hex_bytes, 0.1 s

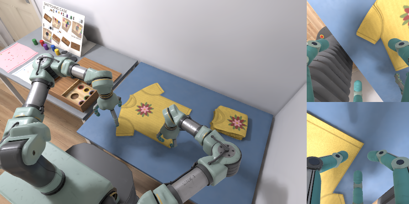R 92 945 472, 0 100 0, -51 0 -86, 41, tips 0 -28 147, 25 14 146, -24 14 146. L -191 804 537, 0 100 0, 50 0 86, 113, tips 0 66 147, 55 -32 147, -55 -32 147. Base. Camera 1016, 1 79 61, 100 -1 0

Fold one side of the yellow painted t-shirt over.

7FB7FF815800800800B5F8008008008008008008008008007F181284B8008008005098007DB8017DA812800826812800800800800
